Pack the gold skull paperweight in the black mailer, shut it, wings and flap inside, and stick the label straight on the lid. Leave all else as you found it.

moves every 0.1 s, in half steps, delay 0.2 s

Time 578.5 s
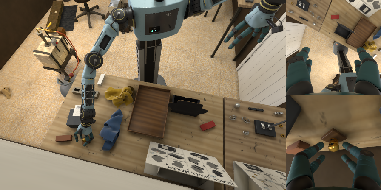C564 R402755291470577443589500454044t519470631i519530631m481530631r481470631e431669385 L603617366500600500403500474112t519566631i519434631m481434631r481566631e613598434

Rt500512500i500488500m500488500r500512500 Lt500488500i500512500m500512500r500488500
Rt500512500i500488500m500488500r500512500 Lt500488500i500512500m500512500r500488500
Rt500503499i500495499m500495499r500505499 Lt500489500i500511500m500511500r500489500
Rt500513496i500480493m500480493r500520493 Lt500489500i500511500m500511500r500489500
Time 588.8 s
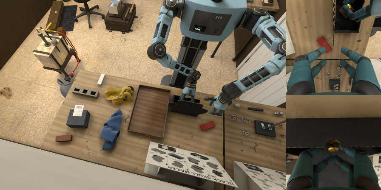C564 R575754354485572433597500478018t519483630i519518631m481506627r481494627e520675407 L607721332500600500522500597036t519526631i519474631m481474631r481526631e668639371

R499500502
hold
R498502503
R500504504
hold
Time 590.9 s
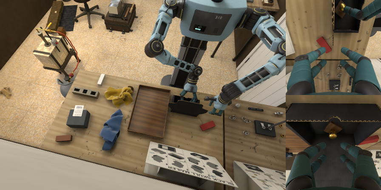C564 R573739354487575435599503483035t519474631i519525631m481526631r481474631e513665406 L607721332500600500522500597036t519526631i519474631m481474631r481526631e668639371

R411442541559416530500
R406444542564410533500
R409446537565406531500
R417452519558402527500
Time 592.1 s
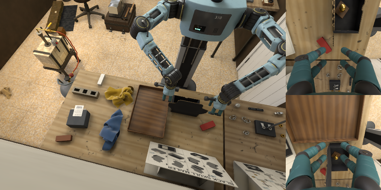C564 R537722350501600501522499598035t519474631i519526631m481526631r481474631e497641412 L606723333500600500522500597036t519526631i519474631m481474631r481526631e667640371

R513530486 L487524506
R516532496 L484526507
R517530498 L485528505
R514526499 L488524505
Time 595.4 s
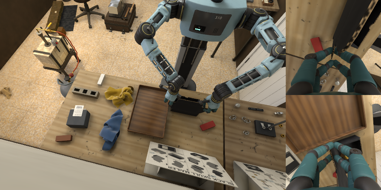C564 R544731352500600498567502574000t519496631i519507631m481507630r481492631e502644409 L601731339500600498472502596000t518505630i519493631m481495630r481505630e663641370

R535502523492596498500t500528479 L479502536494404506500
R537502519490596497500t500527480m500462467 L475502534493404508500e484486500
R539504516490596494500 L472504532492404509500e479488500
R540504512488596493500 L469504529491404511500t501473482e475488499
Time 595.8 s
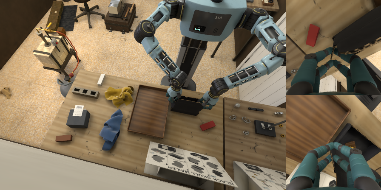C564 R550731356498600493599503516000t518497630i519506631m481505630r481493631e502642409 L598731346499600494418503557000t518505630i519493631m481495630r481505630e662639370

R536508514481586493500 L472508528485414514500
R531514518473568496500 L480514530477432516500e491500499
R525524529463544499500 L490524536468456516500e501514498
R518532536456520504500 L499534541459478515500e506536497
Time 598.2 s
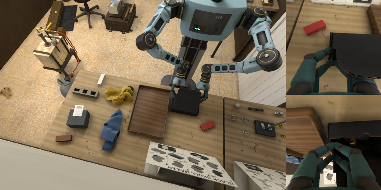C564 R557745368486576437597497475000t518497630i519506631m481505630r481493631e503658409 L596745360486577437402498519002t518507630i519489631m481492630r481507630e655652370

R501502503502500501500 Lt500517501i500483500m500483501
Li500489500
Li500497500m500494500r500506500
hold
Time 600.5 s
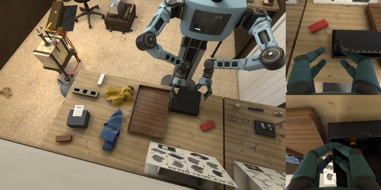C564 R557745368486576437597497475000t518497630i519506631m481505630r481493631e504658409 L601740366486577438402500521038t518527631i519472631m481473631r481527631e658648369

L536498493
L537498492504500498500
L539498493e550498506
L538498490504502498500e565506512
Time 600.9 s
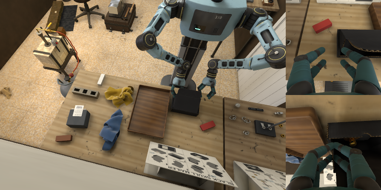C564 R557745368486576437597497475000t518497630i519506631m481505630r481493631e504658409 L608740364487578439402500521038t518527631i519472631m481473631r481527631e664646370

L537498489502504497500e570512515
L533496487502512492500e568510519
L526494483499526486500e559500518
L518492478498544476500e555498521
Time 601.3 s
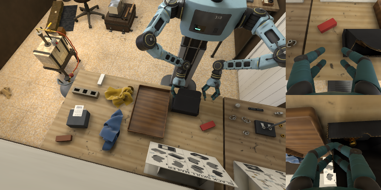C564 R557745368486576437597497475000t518497630i519506631m481505630r481493631e504658409 L614739362486580441404503526038t518527631i519472631m481473631r481527631e676647372

R499500502 L507488472497562466500e556502523
L500486465496580456500e551500523
L493484461494598448500e543498521
L487482458492610442500e530494515
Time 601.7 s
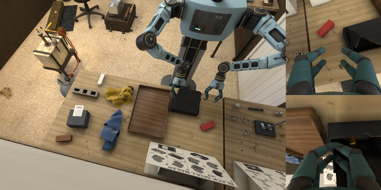C564 R557745368486576437597497475000t518497630i519506631m481505630r481493631e504658409 L616738358483582446419520556038t518527631i519472631m481473631r481527631e685647376

L484480456491616439500e517498510
L482480455492618438500e505500503
L480480456492618438500e482484492
L480480456492618438500e468478484
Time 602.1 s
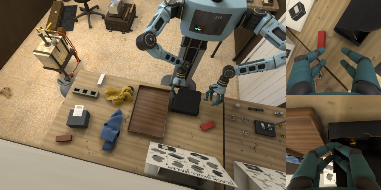C564 R557745368486576437597497475000t518497630i519506631m481505630r481493631e504658409 L613735350480587455484542589038t518527631i519472631m481473631r481527631e689647378

L479480457491616439500e450470478
L477484461494604443500e452480479
L473486463493588452500e443484478
L470492468496566463500e442488480
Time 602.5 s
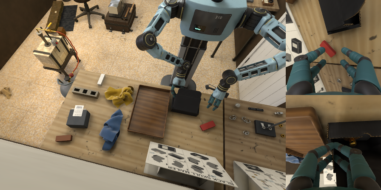C564 R557745368486576437597498475000t518497630i519506631m481505630r481493631e504658409 L610732342485592464560537571038t518527631i519472631m481473631r481527631e682642375

L465498473496542475500e441494482
L461504480498516487500e445508484
L458508485501494498500
L456512488501478505500
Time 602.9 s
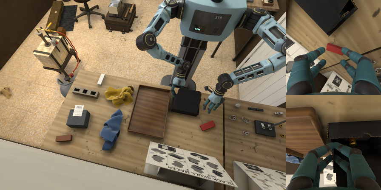C564 R557745368486576437597498475000t518497630i519506631m481505630r481493631e503658409 L604732336492594466584525548038t518527631i519472631m481473631r481527631e672641372

L452516491500470512500
L450516490501466514500
L452516491501464514500
L452516491502464513500
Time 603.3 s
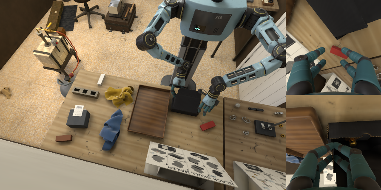C564 R557745368486576437597498475000t518497630i519506631m481505630r481493631e504658409 L595734334492594466574528561038t518527631i519472631m481473631r481527631e664645370

L452516491502464513500
L452516491501466514500
L452516491501466514500
L452516491501466514500
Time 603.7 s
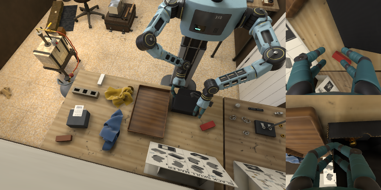C564 R557745368486576437597498475000t518497630i519506631m481505630r481493631e504658409 L587738332493594466556532577038t518527631i519472631m481473631r481527631e656650369

L452516491501464514500
L454516492499466513500
L459516495500470512500
L464516498499476509500
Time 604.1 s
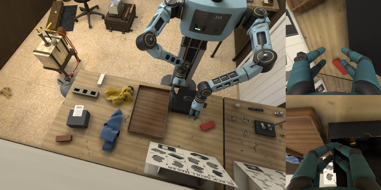C564 R557745368486576437597498475000t518497630i519506631m481505630r481493631e504658409 L578741329493594465535535587038t518527631i519472631m481473631r481527631e647655370

L469514501498482508500
L474514505498488508500
L480512507497492505500
L484510507
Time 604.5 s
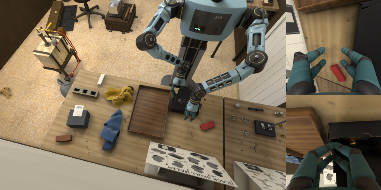C564 R557745368486576437597498475000t518497630i519506631m481505630r481493631e504658409 L572744329493593464522536591038t518527631i519472631m481473631r481527631e641659372

hold
L498502503
hold
hold
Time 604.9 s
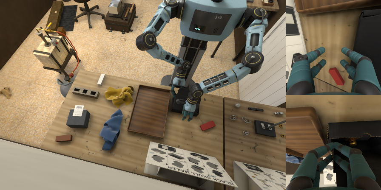C564 R557745368486576437597498475000t518497630i519506631m481505630r481493631e504658409 L570745330492593463520537591038t518527631i519472631m481473631r481527631e639660373

hold
L497504505497500501500
L493508508
L492510509497500501500
L495508509497500501500
L498508508
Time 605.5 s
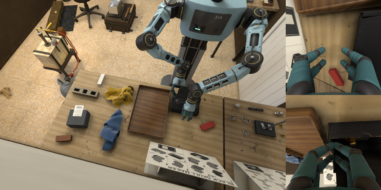C564 R557745368486576437597498475000t518497630i519506631m481505630r481493631e504658409 L569746330492592462520539590038t518527631i519472631m481473631r481527631e638661373

L498508508497500501500
L499506506
L501504505
L501504505
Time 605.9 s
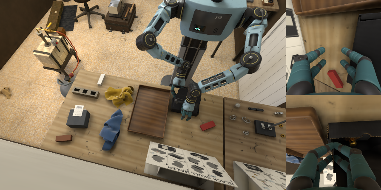C564 R557745368486576437597498475000t518497630i519506631m481505630r481493631e504658409 L569748331492592461520540590038t518527631i519472631m481473631r481527631e638661373

hold
L501502505
L502502504497500501500
hold
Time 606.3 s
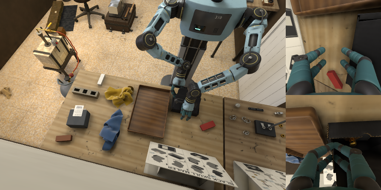C564 R557745368486576437597498475000t518497630i519506631m481505630r481493631e504658409 L569749332492592461520540589038t518527631i519472631m481473631r481527631e638662373

hold
L501502503r500501500
Lt500501500
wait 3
Rt500523484i500465471m500466472r500538470
Rt500506494i500483487m500484488r500519487e492508507
Rt500486500i500508498m500510499r500492498 Lt501501500
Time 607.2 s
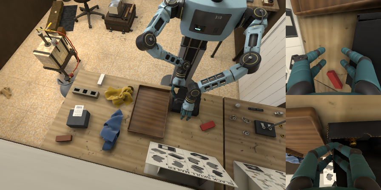C564 R557745368486576437597498475000t518497630i519506631m481505630r481493631e504658409 L569749332491591461520540589038t518527631i519472631m481473631r481527631e638662373

R501500503t500478502i500519501m500519501r500482500
Rm500521502r500479501 Lr500501500
Rm500520502r500484502
Rt500496500m500508501r500494501
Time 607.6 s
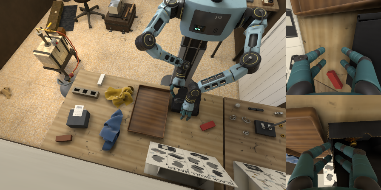C564 R557745368486576437597498475024t518479631i519519630m481519630r481481630e503659409 L569749332491592461520540589038t519527631i519472631m481473631r481527631e638662373

Rm500501500 Lt499501500
R503496506i500501500m500497500r500501500
R504490514e490508508
R506478529497500501500
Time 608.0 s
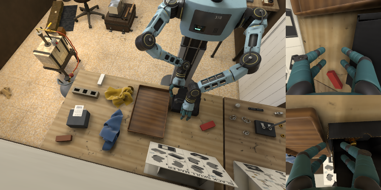C564 R557745369486577437597498475034t518475631i519525631m481526631r481474631e503659409 L569749332491592461520540589039t519527631i519472631m481473631r481527631e638662373

R511464545
R514454559497500501500 Lr500501499
R516448565496500502500
R519448559497494510500
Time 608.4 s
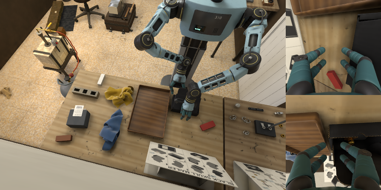C564 R558740376486576436597497476034t518475631i519525631m481525631r481475631e500659411 L569749332491592461520540589039t518528631i519472631m481473631r481527631e638662373

R520452549496482523500 Lr500501500
R523460532498466543500 Lt500499500
R528468516501450566500e576468449
R530472501502438580500e597456445
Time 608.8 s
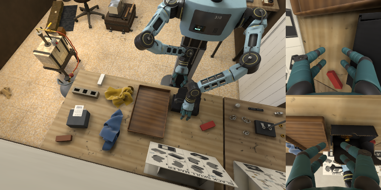C564 R561731384484573433599509486034t518475631i519525631m481525631r481475631e504657408 L569749332492591460520541589039t518528631i519472631m481473631r481527630e638662373

R532474493502432587500e603452451
R535474488501430589500e605446459 Lr500500501
R538476483501432589500
R539478477502432587500
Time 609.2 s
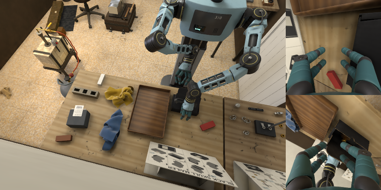C564 R567726384478563426580556523034t518475631i519525631m481525631r481475631e521649400 L569749332492591460520541589038t518527631i519472631m481473631r481528631e638662373

R538478474503434585500
R532482477502444573500
R522486485502460552500
R513492494502478529500
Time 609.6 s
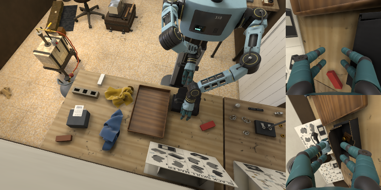C564 R574722378480552417522585547034t518475631i519525631m481525631r481475631e538640397 L569749332491591460520541589038t518527631i519472631m481473631r481527631e638662373

R506496497500490512500
hold
L501498503500500500500
R501498503500500500500 Lr500500499
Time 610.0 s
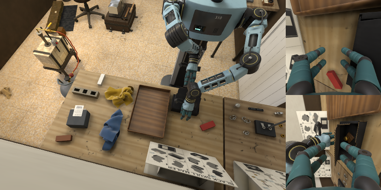C564 R575721377481550416511586549034t518475631i519525631m481525631r481475631e541638397 L569749332491591460520541589038t518527631i519472631m481473631r481527631e638662373

hold
hold
hold
R499500502
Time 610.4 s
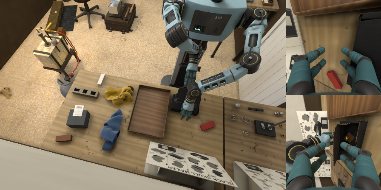C564 R575721377481550416511586549034t518475631i519525631m481525631r481475631e541638397 L569749332492591460520540589038t518527631i519472631m481473631r481527631e638662373

R500500500t500505500i500495500m500495500r500505500
R499502497
R501504491t500505500i500495500m500495500r500505500
R499506486t500505500i500495500m500495500r500505500e491506499 Lr500501501
R498508483t500505500i500495500m500495500r500505500e482514499
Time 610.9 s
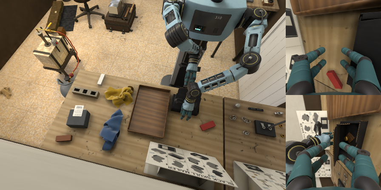C564 R575722376481550416511586549024t518480631i519520631m481520631r481479631e541638397 L569749332492591460520540589038t518527631i519472631m481473631r481527631e638662373

R497512485t500505500i500495500m500495500r500505500e476516498
R498514487t500505500i500495500m500495500r500505500e487518499 L500502500503500499500
R497514489t500505500i500495500m500495500r500505500e491514499 L500502500507500500500
R499514495497500501500t500505500i500495500m500495500r500505500 L503504499515500497500
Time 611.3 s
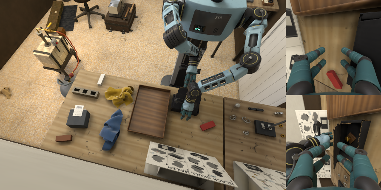C564 R575724373481550416511586549013t518486631i519515631m481515631r481485631e538640397 L569749332492592462520539590038t518527631i519472631m481473631r481527631e638662373

R501516503495500501500t500505500i500495500m500495500r500505500 L503506499525500494500
R502518508492500502500t500499500i500495500m500495500r500505500 L501508498529500494500
R501522510490500501500i500495500m500495500r500499500 L501508498529500494500
R502524508487500502500i500495500m500495500e509548501 L502506501521500496500
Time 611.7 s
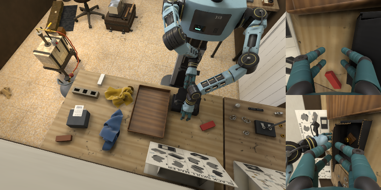C564 R575726373481548414510588547005t518489631i519510631m481510631r481489631e540644397 L569750332495596473521527594038t518527631i519472631m481473631r481527632e635664375

R503528511484500504500t500501500i500499500m500499500r500503499e506558501 L502502501511500497500
R503530511481500505500t500514494i500483491m500484491r500522490e506570506
R503532511476500505500t500525487i500470478m500470478r500537477e516570509
R502530508478500506500t500529481i500462466m500462467r500542466e515564511
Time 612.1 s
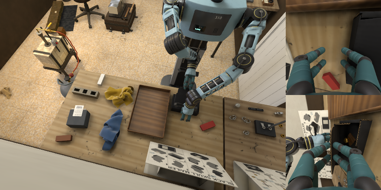C564 R575731374480539410509592538000t518489631i519505631m481505630r481490631e542653397 L569751331497598483521518596038t518527631i519472631m481473631r481527632e632666377

R501522505484498504500e501550510
R501512503489498503500i500464468e496532507
R499506502t500526483m500464469
hold
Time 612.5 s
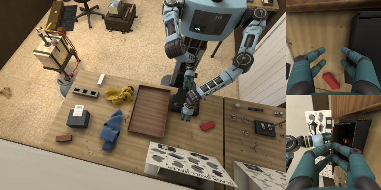C564 R575735375479528406506596528000t518492629i519504629m481504629r481491630e543663399 L569751331497598483521518596038t518527631i519472631m481473631r481527632e632666377

R500500500
hold
Lr500500499
hold
hold
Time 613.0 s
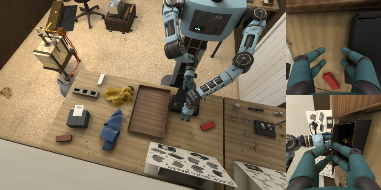C564 R575735375480528406506596527000t518491629i519504629m481504629r481491630e543664399 L569751331497598483521518596038t518527631i519472631m481473631r481527631e632666377

R501502503t500514493i500479487m500479487r500524487
R501506503503500499500t500499500i500499500m500501500r500501500e486512504
R502516508505500499500i500501500r500499500e475524506
R502528513508500498500e471534511
R503540515511498497500e469540514 Lr500500501
R503546518514498496500r500502499e469542517
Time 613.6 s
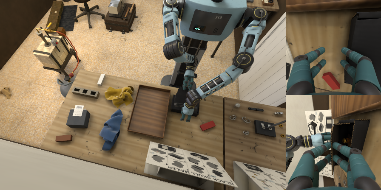C564 R575737376480530407507596529000t518489630i519505630m481505630r481489631e540667400 L569751331497598483521518596038t518527631i519472631m481473631r481527630e632666377

R503552515516500496500t500502499e467544520
R502554513518500497500i500498499m500498499r500503499e467542520
R501552510518500497500t500503499e466538522 Lr500501500
R500548507518498497500m500497499r500504499e466534522
